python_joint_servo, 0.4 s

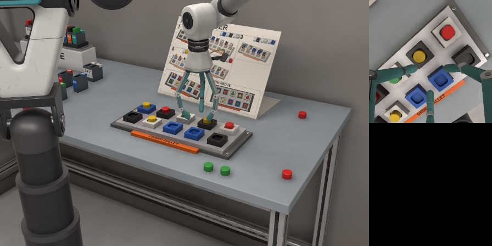R joints -7 102 -27 119 -97 55 46, 292 -423 80, -1 0 -100, -95 31 1, 57, tips 0 -35 200, 31 17 200, -30 17 200. Torso joints 454. Base. Camera -938 -255 675, 89 -9 -45, -11 -99 -2
arm.servo_j([-0.114, 1.774, -0.480, 2.069, -1.687, 0.961, 0.809])
arm.gripper.move(0.057)
arm.move_thumb(0.000, -0.035, 0.200)
arm.move_index(0.031, 0.017, 0.200)
arm.move_middle(-0.030, 0.017, 0.200)
torso.move(0.454)
base.move(0.000, 0.000, 0.000)

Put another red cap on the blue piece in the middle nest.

arm.servo_j([-0.003, 1.916, -0.790, 1.814, -1.338, 0.747, 0.315])
arm.move_middle(-0.031, 0.017, 0.199)
